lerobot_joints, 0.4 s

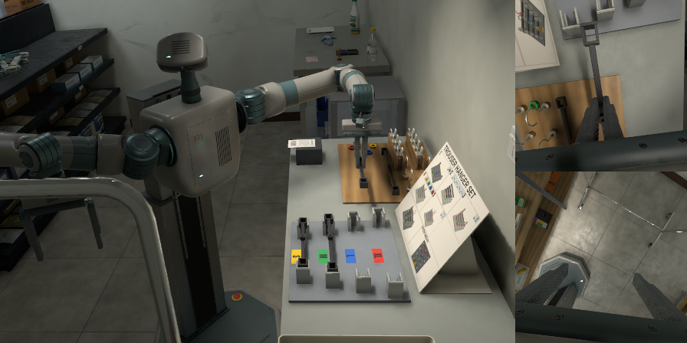R joints 61 124 -42 128 -64 97 -135, 221 -565 284, 0 0 -100, -54 -84 0, 128. L joints 89 79 -80 130 96 -98 -2, 418 419 147, 0 1 -100, -80 -60 0, 9. Torso joints 691. Base. Camera 1255 -946 974, -62 63 -47, 74 67 -8
{"right_j1.pos": 60.8, "right_j2.pos": 123.9, "right_j3.pos": -42.2, "right_j4.pos": 127.8, "right_j5.pos": -63.6, "right_j6.pos": 97.5, "right_j7.pos": -135.1, "right_grip.pos": 100, "left_j1.pos": 89.4, "left_j2.pos": 79.3, "left_j3.pos": -80.1, "left_j4.pos": 129.7, "left_j5.pos": 95.8, "left_j6.pos": -97.6, "left_j7.pos": -2.4, "left_grip.pos": 7, "t1.pos": 691.0, "forward.pos": 0.0, "left.pos": 0.0, "turn_left.pos": 0.0}

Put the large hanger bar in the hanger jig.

{"right_j1.pos": 61.0, "right_j2.pos": 124.0, "right_j3.pos": -42.3, "right_j4.pos": 127.9, "right_j5.pos": -63.5, "right_j6.pos": 97.5, "right_j7.pos": -135.2, "right_grip.pos": 100, "left_j1.pos": 89.5, "left_j2.pos": 62.8, "left_j3.pos": -80.5, "left_j4.pos": 125.6, "left_j5.pos": 95.1, "left_j6.pos": -97.3, "left_j7.pos": 10.5, "left_grip.pos": 0, "t1.pos": 690.9, "forward.pos": 0.0, "left.pos": -0.2, "turn_left.pos": 0.0}
